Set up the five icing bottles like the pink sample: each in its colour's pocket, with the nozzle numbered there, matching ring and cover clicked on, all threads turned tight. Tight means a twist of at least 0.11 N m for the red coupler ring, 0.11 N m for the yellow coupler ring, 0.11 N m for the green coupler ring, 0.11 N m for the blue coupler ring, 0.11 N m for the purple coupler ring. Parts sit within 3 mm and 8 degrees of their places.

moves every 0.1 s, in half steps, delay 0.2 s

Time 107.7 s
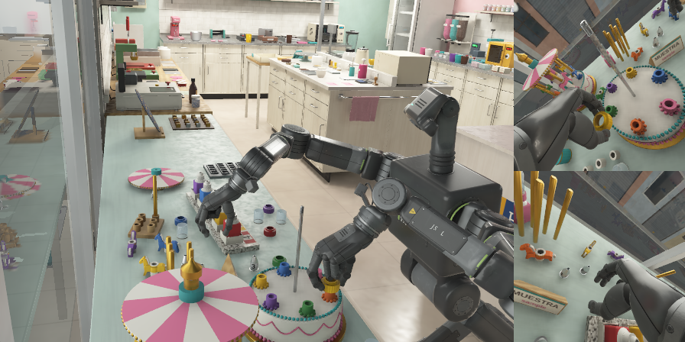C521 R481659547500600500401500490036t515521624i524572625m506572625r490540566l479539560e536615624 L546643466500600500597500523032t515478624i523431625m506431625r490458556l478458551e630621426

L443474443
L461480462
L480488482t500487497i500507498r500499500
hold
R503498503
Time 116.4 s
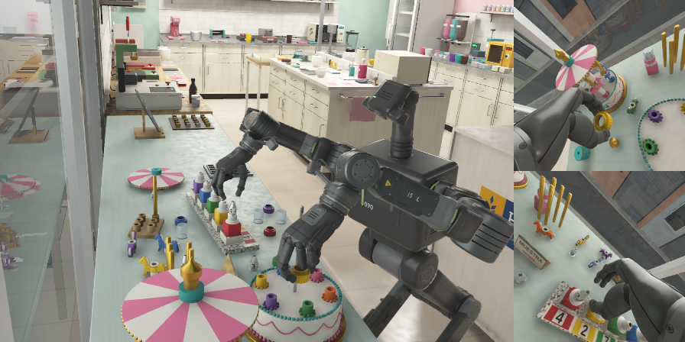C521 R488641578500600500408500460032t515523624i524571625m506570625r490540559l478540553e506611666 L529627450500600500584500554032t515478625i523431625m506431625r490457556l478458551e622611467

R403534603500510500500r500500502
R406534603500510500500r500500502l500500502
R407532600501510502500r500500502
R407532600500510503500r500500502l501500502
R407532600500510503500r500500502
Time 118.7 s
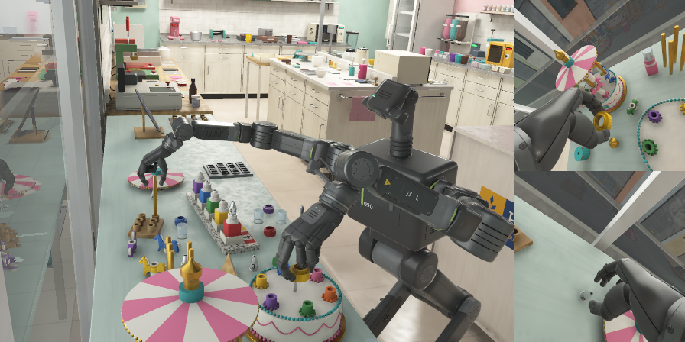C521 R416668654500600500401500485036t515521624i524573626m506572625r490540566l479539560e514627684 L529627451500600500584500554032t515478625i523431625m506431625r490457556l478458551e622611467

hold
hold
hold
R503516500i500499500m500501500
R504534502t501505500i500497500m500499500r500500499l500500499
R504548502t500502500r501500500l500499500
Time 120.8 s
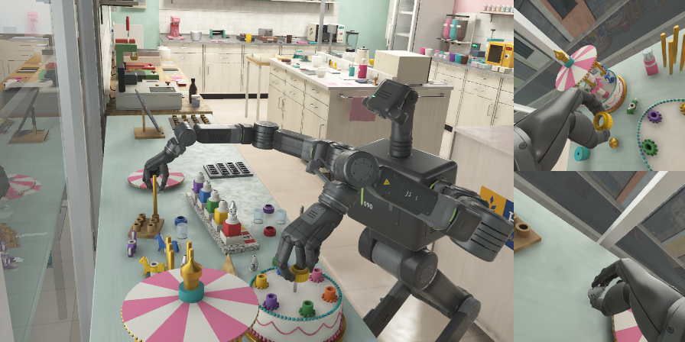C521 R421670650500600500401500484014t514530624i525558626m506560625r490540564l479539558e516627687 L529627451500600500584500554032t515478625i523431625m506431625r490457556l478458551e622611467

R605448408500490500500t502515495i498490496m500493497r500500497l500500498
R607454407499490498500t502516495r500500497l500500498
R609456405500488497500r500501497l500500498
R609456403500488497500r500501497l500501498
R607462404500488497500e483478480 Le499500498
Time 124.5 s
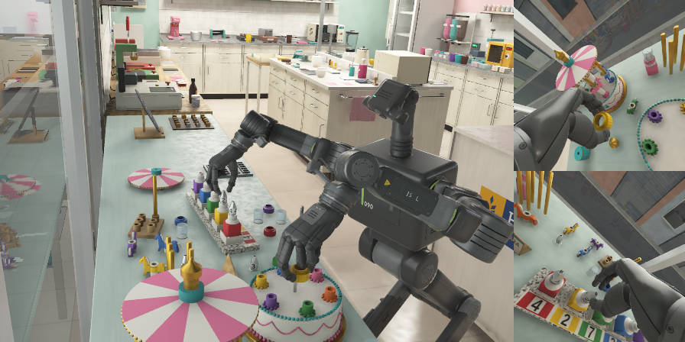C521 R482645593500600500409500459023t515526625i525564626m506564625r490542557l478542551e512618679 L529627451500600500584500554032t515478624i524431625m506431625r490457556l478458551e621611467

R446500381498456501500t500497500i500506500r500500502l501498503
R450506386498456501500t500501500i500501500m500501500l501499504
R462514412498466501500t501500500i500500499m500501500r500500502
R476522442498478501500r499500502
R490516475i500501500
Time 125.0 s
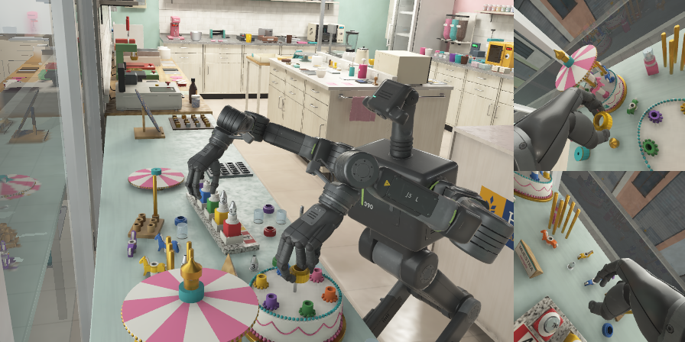C521 R470640567501600500426501432036t514521625i524572626m506572626r491541563l479539558e503613658 L529628450500600500584500554032t515478624i524431625m506431625r490457556l478458551e621611467

R499506493498496501500r500500502
hold
hold
hold
hold
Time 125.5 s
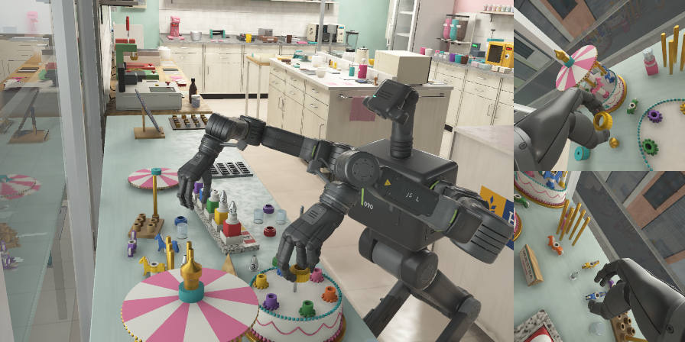C521 R467643559500600500434500425036t515521625i524573625m506572626r490540565l479539559e501615652 L529627450500600500584500554032t515478624i524431625m506431625r490457556l478458551e622611467

B500500499
R501498502 B499495492
B498486479
B497476464
B496467451
B494459439
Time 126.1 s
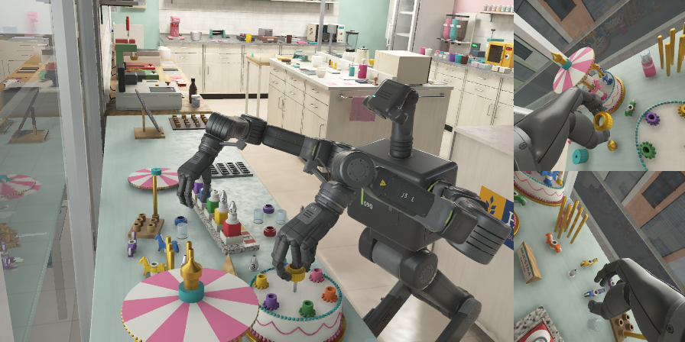C521 R465643564500600501432500427036t515521625i524573625m506572626r490540566l479539559e502615657 L525628453500600501585500552032t515478624i524431625m506431625r490457556l478458551e617611469

B492453430
B492451426
B492450425
B491451426
B492454431
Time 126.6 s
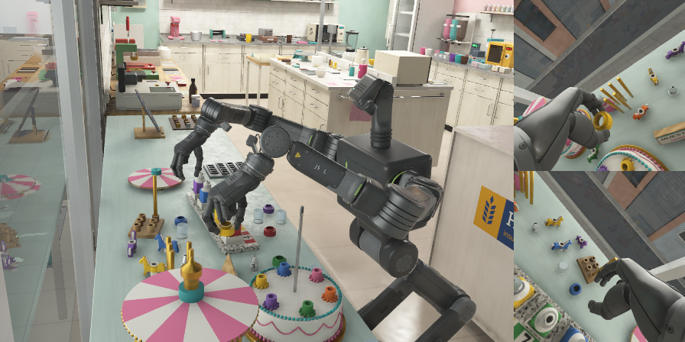C521 R453643621500600500417500444036t515521625i524573625m506572626r490540566l479539559e510615702 L487627500500600500595500532032t515478624i524431625m506431625r490457556l478458551e581611493

B493459437
B495466448
B496475463
B498484478
B500494491
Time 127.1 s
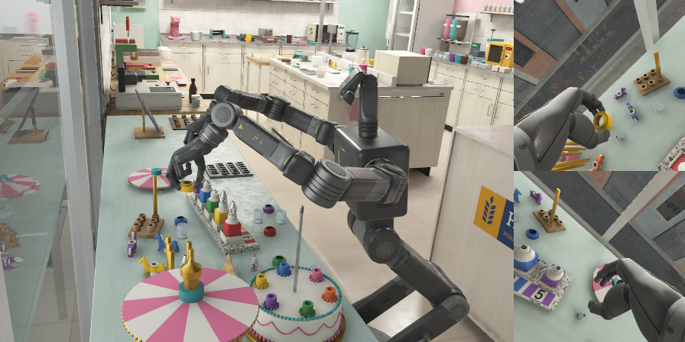C521 R455643682500600499406500465036t515521625i524573625m506572626r490540566l479539559e529615746 L459627556500600499600500508032t515478624i524431625m506431625r490457556l478458551e549611527

hold
hold
hold
hold
hold
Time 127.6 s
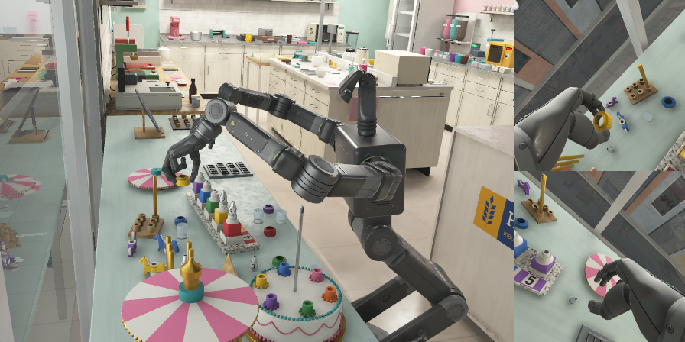C521 R457643690500600500405500468036t515521625i524573625m506572626r490540566l479539559e533615753 L456628564500600500600500505032t515478624i524431625m506431625r490457556l478458551e544611533

hold
hold
hold
R502524496 L513502510500478500500
R502556496 L525506524500452500500
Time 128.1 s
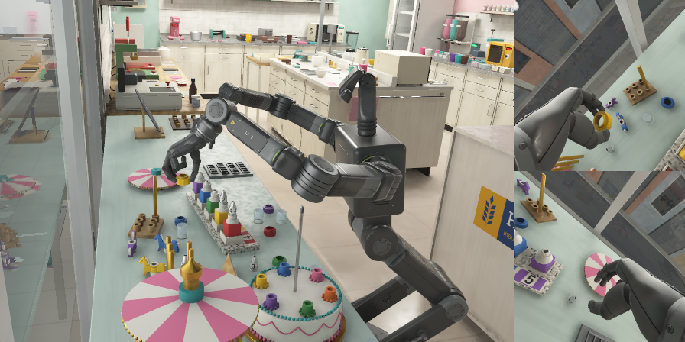C521 R457643691500600500405500469036t515521625i524573625m506572626r490540566l479539559e533615753 L456627565500600500600500505032t515478624i524431625m506431625r490457556l478458551e544611533

R502590496 L535512539500426500500
R499600496 L541514547500410500500
R501590494 L545516551500398500500e466468556
R502568496e500520503 L548516551500394500500e469446569
R503534497 L550518552500392500500e478422583
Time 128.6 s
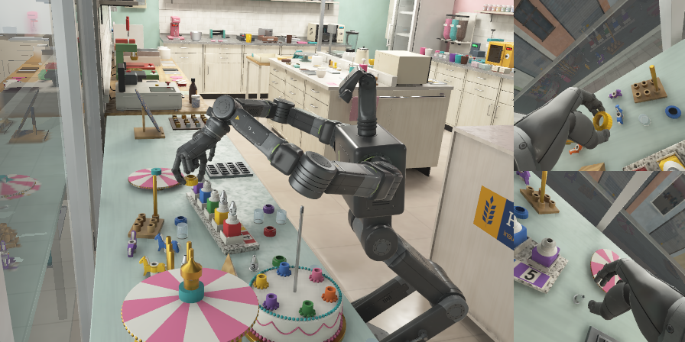C521 R457658690500600500405500469036t515521625i524573625m506572626r490540566l479539559e533621754 L462630571500600500588499547032t515478624i524431625m506431625r490457556l478458551e542609536

L552516550497392500500e482420595
R503498500 L549516547499394498500e483428605
L548516549500394500500e489432613
L547516547500396500500e497436616
L544514544500402500500e501452608
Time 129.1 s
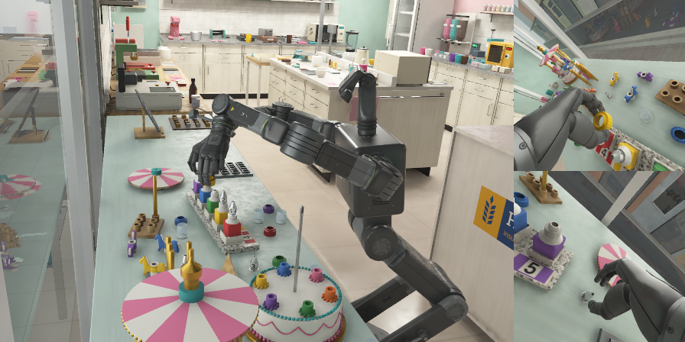C521 R457668689500600500405500468036t515521625i524573625m506572626r490540566l479539559e533624755 L473635584500600500518500598032t515478624i524431625m506431625r490457556l478458551e537593556

L535518536500422500500e496478581
L526522525503444500500e493498545
L515518511502472499500
L506506501502490499500
L503500497
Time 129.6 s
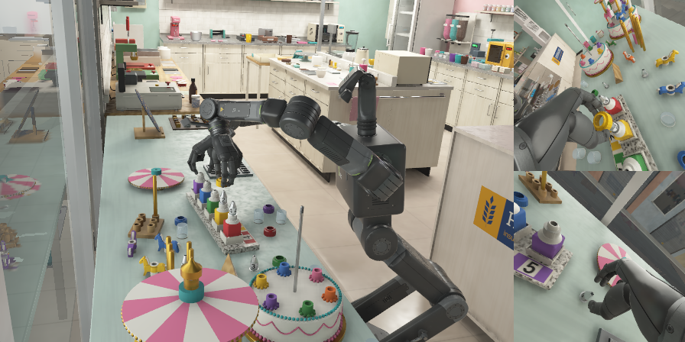C521 R456668690500600500405500468036t515521625i524573625m506572626r490540566l479539559e533624755 L482640594500600499448500585032t515478624i524431625m506431625r490457556l478458551e536583578

hold
hold
hold
hold
L502498496
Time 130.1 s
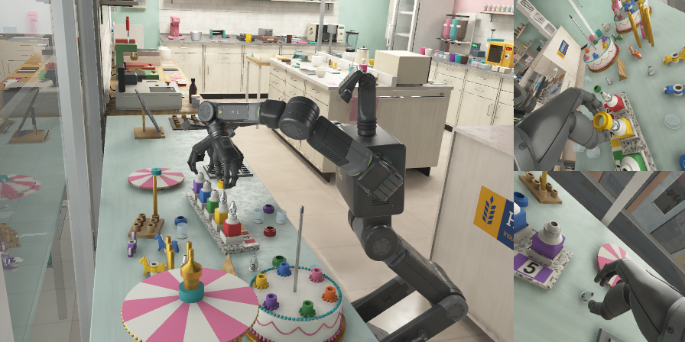C521 R456668689500600500405500468036t515521625i524573625m506572626r490540566l479539559e533624755 L483641594500600500444500583032t515478624i524431625m506431625r490457556l478458551e536584578

L503498495
hold
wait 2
R504516499t500503500i500497500m500497500 L498502501t501484496i498508498m501508497
R504536502t500505499i500498500m500498499 L496506501t502482496m501509497
R504550502t500511498i500496499m500495498r500500498l500500498 L497514500
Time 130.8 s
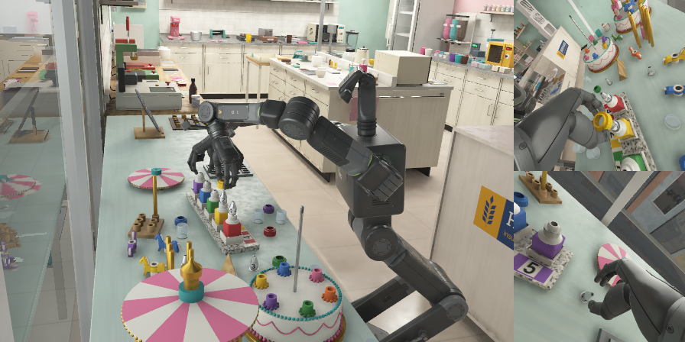C521 R456668689500600500405500468036t515521625i524573625m506572626r490540566l479539559e533624755 L483641594500600500444500583032t515478624i524431625m506431625r490457556l478458551e536584578

R502546499t500504500i500496500m500495500r500500501l500500501 L500520500
R503534497t500502501r500500501l500500501 L503532497
R503522497t500501501i500497501m500497501 L503540497
R502508499t500504500i500496500m500495500 L503540497
Rt500505500i500495500m500495500 L503536497
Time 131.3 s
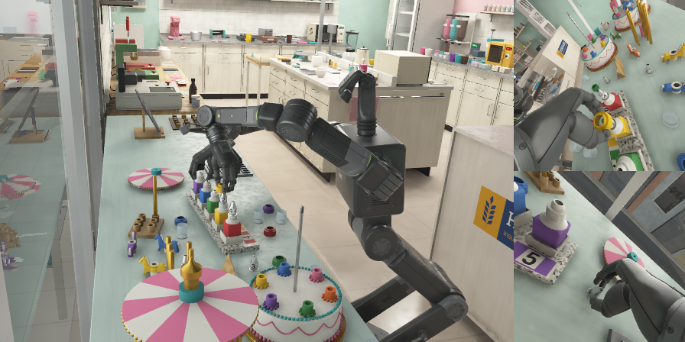C521 R457678690500600500405500468023t515529624i524567625m506566625r490540566l479539560e533628756 L482646594500600500444500583031t515478624i523431625m507431625r490457556l478458551e535586578

Rt500505500i500494500m500495500 L503528497
Rt499500500i500495500m500500499 L502520499
Rt500505498i500498499m500498499 L502512499
R502494496t501513496i499496498m500495498r500500498l500500498 L502508499501508502500e501496504
R502466490t502519494i498494497m499492497r500500497l501500497 L502504499501546502500
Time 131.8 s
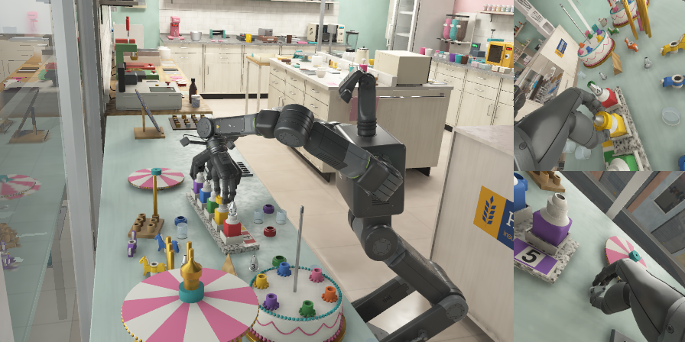C521 R457679690500600500405500468016t515531625i524562626m506562626r490540566l479539560e534629756 L482654594500600500444500583031t515477624i523431625m507431625r490457556l478458551e533589577

R502434477t502514496i499494498m499493497 L502504499500588500500
R502406449r500500497l501501497e477456469 L502502499500616500500e530478439
R504396419i499493498m500493497r500500497 L502500499500624500500
R504390404t501514496l500500498 L503500497503624500500
R505396405r500500497l500500498 L504498499501620502500e547490412
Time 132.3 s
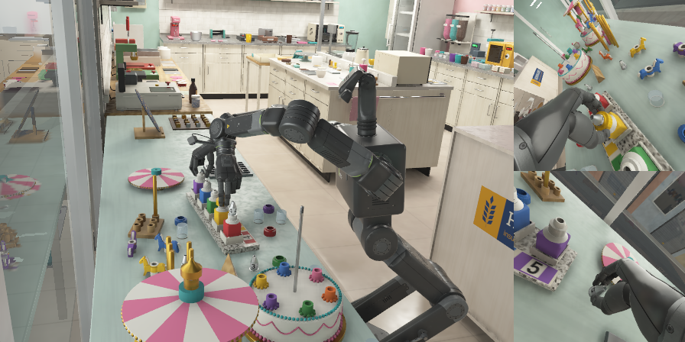C521 R457669686500600499405500469014t516533624i524562625m506562625r490540563l479539557e531625753 L482656594500600499489501599031t515477624i523431625m507431625r490457556l478458551e537585571

R505414424500498500500t501514495l500500498 L503498500500620500500
R504436445r499501497l500501498 L504498502500620500500e552516400
R503466472m500492497l500501498 L503500500500622500500t500482495
R503484487 L503500500500622500500e554544399
Rt501515495i498492497r500501498l500501499 L504500499500612500500
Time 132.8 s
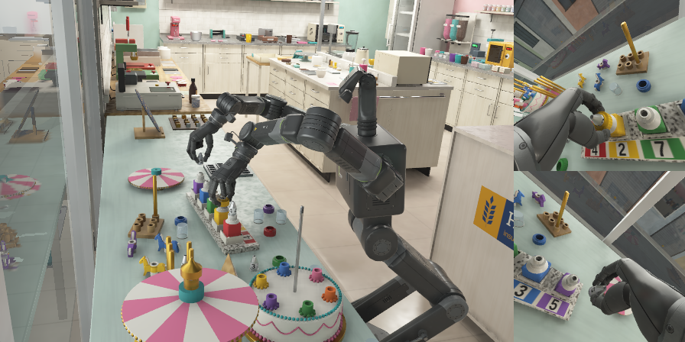C521 R457647665500600500405500468013t516533624i524562625m506562625r490541559l479540553e523613739 L482656594501600500580500559031t515477624i523431625m507431625r490457556l478458551e548584548

Rl500501499 L504498499500604500500
Rt501516495r500501499 L503500500502598499500
Ri499492498r500502499 L502500499502594499500
L502498499502592499500e492578468
L502498499500592500500
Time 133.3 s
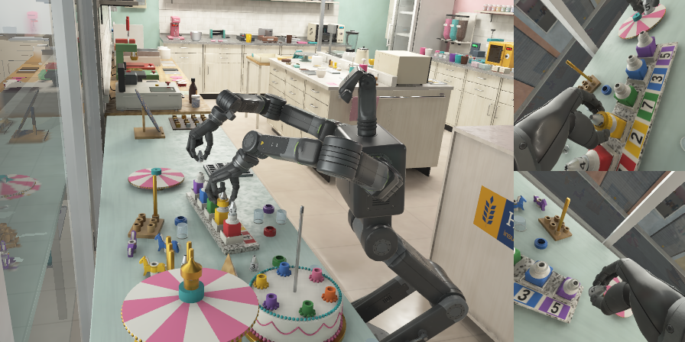C521 R457645664500600500405500468013t516533624i523562625m506561625r490542556l478542551e523612737 L483656594500600499595500470031t515477624i523431625m507431625r490457556l478458551e558597528

L502500499502592499500
L502500499500596500500
L503500500500606500500
L502500499499614498500e432526553
L500500500499620498500
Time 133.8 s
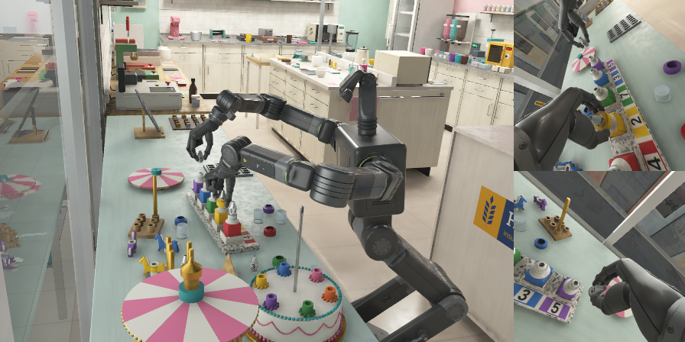C521 R457645664500600500405500468013t516533624i524562625m506562625r490543556l478542551e523612737 L483656594500600500546500411031t515477624i523431625m507431625r490457556l478458551e553612525

L500500500499622498500
L500500500500622500500e421508602
L502500499497618500500
L503498500497598500500
L503500500497578500500e466482575
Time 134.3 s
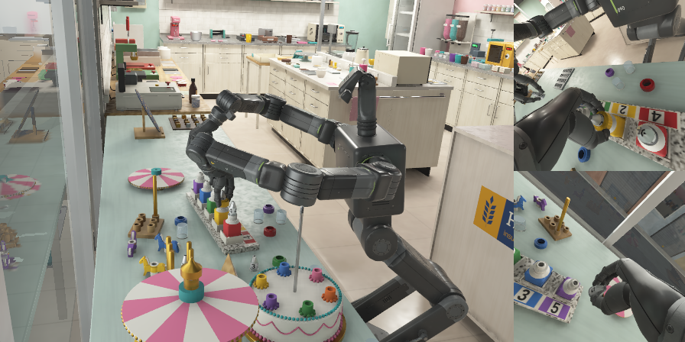C521 R457645664500600500405500468013t516533624i524562625m506562625r490543556l478542551e523612737 L482656594500600501450501413031t515477624i523431625m507431625r490457556l478458551e535618542

L502500499497566500500e482446569
Re497502500 L502498499497562503500e491418577
L500498500497562503500
L500498500497564503500e499428589
L499498498498566501500e503438588
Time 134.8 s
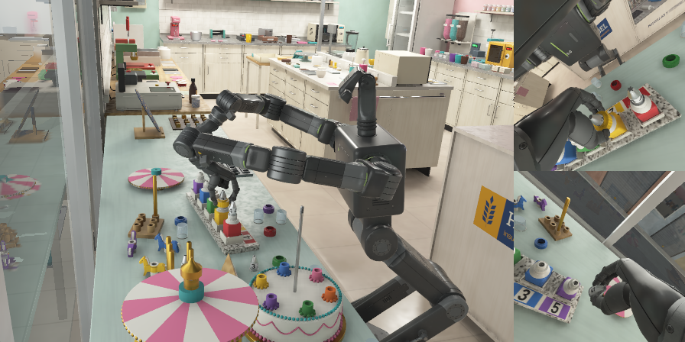C521 R457645664500600500405500468013t516533624i524562625m506562625r490543556l478542551e523612737 L483656594501600501406501465031t515477624i523431625m507431625r490457556l478458551e528609561

L500496497498556501500t500491498i500505499m500506498e505454569
L502498499500538500500t500499500i500501500m500501500
L502498499500520500500t500501500i500499500m500499500
Lt500501500i499498500m500498500
Lt500502500i499498500m500498500
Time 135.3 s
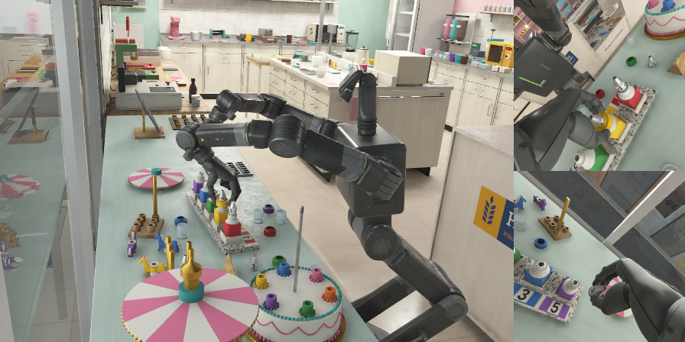C521 R457645664500600500405500468013t516533624i524562625m506562625r490543556l478542551e523612737 L482656594501600500401501511033t515478624i524430625m507431625r490457556l478458551e528597577

Lt500502500i500498500m500498500
Lt500505500i500493500m500492500r500501502l500501501
L503498497m500492500r500500504l501502505
Li500496500m500495500r500501504l500501504
Lm500499500r500503504l501502504
